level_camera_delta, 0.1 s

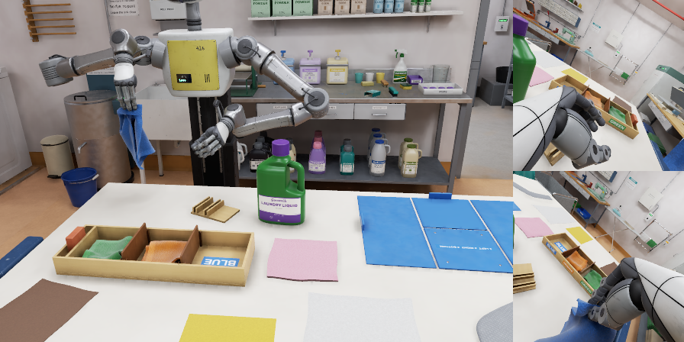R -451 363 1461, 0 100 0, 12 0 -99, 0, tips 17 39 135, 25 54 135, 7 56 137, -11 52 132. L -245 534 1485, -85 42 -32, -35 0 94, 32, tips 15 -26 134, 25 -75 135, 7 -74 135, -11 -75 131. Base. Camera 746, -1 40 92, 100 4 0

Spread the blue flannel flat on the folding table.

R483500478500500500499t503525490i497490495m499490495r500501500 L499500500500500500501t500500500m500500500 B500500500
